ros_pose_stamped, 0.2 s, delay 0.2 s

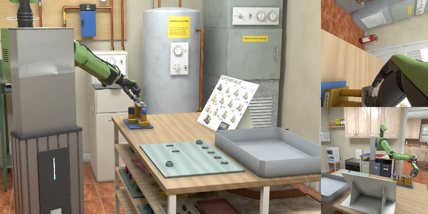R 338 -754 952, -57 -25 -78, 36 -93 3, 12, tips 18 28 124, 16 67 125, 7 42 70, -10 41 64. Base. Camera -1864 774 1401, 78 -60 -18, -61 -79 0
pose: {position: {x: 0.3382, y: -0.7541, z: 0.9524}, orientation: {x: 0.928, y: 0.169, z: -0.323, w: 0.077}}
gripper: {position: 0.0117}
thumb: {thumb_x: 0.0182, thumb_y: 0.0281, thumb_z: 0.1237}
index: {index_x: 0.0157, index_y: 0.0672, index_z: 0.1248}
middle: {middle_x: 0.0067, middle_y: 0.0424, middle_z: 0.0702}
ring: {ring_x: -0.0100, ring_y: 0.0411, ring_z: 0.0638}
base: {forward: 0.0000, left: 0.0000, turn_left: 0.000}

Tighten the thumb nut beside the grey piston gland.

pose: {position: {x: 0.3357, y: -0.7557, z: 0.9516}, orientation: {x: 0.927, y: 0.170, z: -0.324, w: 0.079}}
gripper: {position: 0.0210}
thumb: {thumb_x: 0.0145, thumb_y: 0.0219, thumb_z: 0.1242}
index: {index_x: 0.0151, index_y: 0.0715, index_z: 0.1251}
middle: {middle_x: 0.0065, middle_y: 0.0432, middle_z: 0.0742}
ring: {ring_x: -0.0101, ring_y: 0.0404, ring_z: 0.0660}
base: {forward: -0.0002, left: 0.0000, turn_left: -0.002}
